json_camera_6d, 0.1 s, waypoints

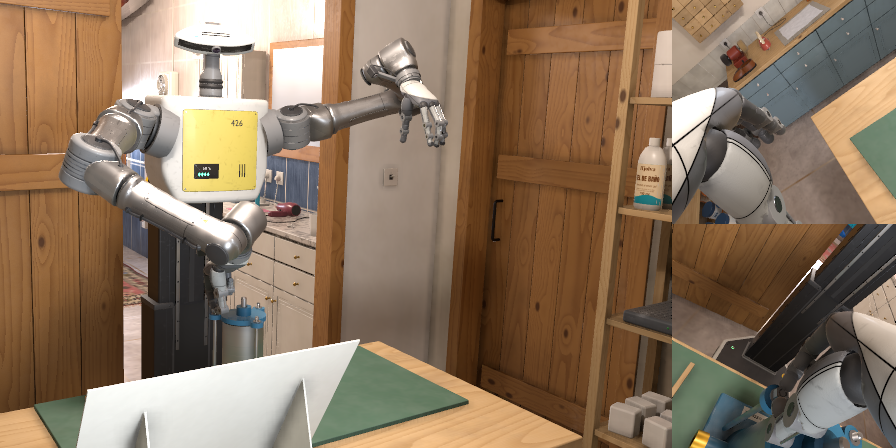R -253 187 1527, -3 99 17, -48 -16 86, 0, tips 18 40 122, 19 64 124, 7 47 69, -11 45 61. L 199 -209 1770, -4 99 16, -56 -16 81, 104, tips 9 10 133, 25 -112 135, 7 -113 135, -11 -113 131. Base. Camera 626, 4 -99 -16
{"right": {"position": [-0.253, 0.187, 1.527], "rotation": [-0.879, 0.055, -0.474, -0.476, -0.158, 0.865], "gripper": 0.000, "thumb": [0.018, 0.040, 0.122], "index": [0.019, 0.064, 0.124], "middle": [0.007, 0.047, 0.069], "ring": [-0.011, 0.045, 0.061]}, "left": {"position": [0.199, -0.209, 1.770], "rotation": [-0.825, 0.059, -0.561, -0.563, -0.159, 0.811], "gripper": 0.104, "thumb": [0.009, 0.010, 0.133], "index": [0.025, -0.112, 0.135], "middle": [0.007, -0.113, 0.135], "ring": [-0.011, -0.113, 0.131]}, "base": [0.000, 0.000, 0.000]}

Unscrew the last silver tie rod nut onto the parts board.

{"right": {"position": [-0.254, 0.187, 1.528], "rotation": [-0.539, 0.115, -0.835, -0.842, -0.121, 0.526], "gripper": 0.000, "thumb": [0.018, 0.047, 0.119], "index": [0.020, 0.055, 0.119], "middle": [0.007, 0.048, 0.069], "ring": [-0.011, 0.046, 0.060]}, "left": {"position": [0.199, -0.209, 1.769], "rotation": [-0.826, 0.058, -0.561, -0.563, -0.159, 0.811], "gripper": 0.104, "thumb": [0.009, 0.010, 0.133], "index": [0.025, -0.112, 0.135], "middle": [0.007, -0.113, 0.135], "ring": [-0.011, -0.113, 0.131]}, "base": [0.000, 0.000, 0.001]}
